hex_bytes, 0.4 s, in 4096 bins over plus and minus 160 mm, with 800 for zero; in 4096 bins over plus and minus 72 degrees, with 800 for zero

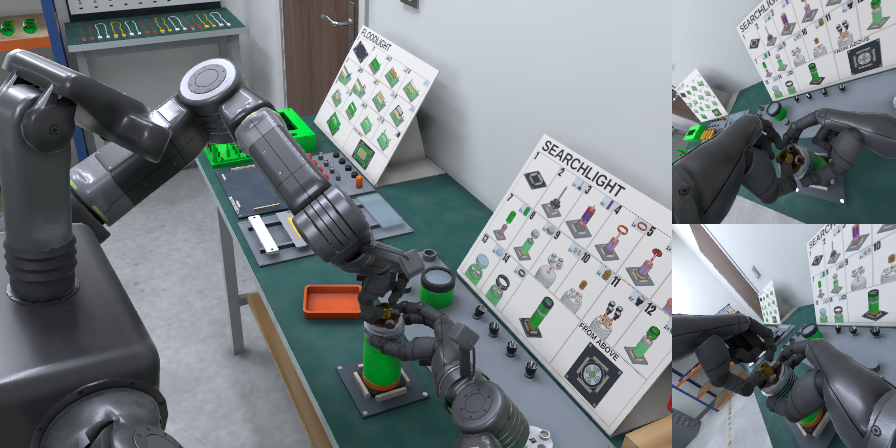R 74 620 707, -80 25 54, 55 -2 83, 49, tips 19 16 124, 29 80 125, 6 80 125, -10 43 56, -22 42 51. L 67 593 717, 0 100 0, -60 0 -80, 10, tips 17 -29 106, 18 -64 108, 7 -43 69, -10 -41 60, -22 -40 54. Base. Camera 1533, 0 53 85, 100 0 0

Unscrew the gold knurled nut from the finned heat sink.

800800800800800800A4D80080080080080080080080080080080080080080080080D7F68037FE7F1D60E498008008008008008007F37F082280281682580F81083B800800800
